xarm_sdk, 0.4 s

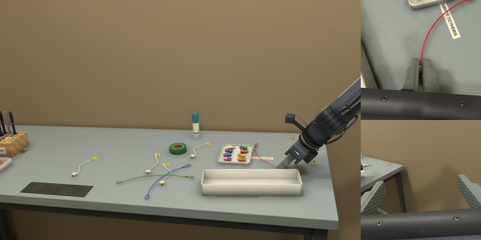R 378 -65 216, 54 84 -7, 84 -54 4, 110. L 275 548 16, -1 63 -78, 100 2 0, 5. Base. Camera -822 68 641, 73 58 -36, 60 -80 -7
right.set_servo_cartesian([378.4, -64.7, 216.0, 148.2, -85.3, 88.9])
right.set_gripper_position(850)
left.set_servo_cartesian([274.6, 548.1, 15.6, -179.8, -38.8, 91.0])
left.set_gripper_position(41)
base.move(0.0, 0.0, 0.0)

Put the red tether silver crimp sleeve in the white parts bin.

right.set_servo_cartesian([379.1, -63.3, 215.8, 147.7, -85.3, 89.3])
left.set_servo_cartesian([279.7, 551.2, 37.4, -180.0, -38.4, 86.4])
left.set_gripper_position(0)
base.move(-0.1, 0.0, 0.0)
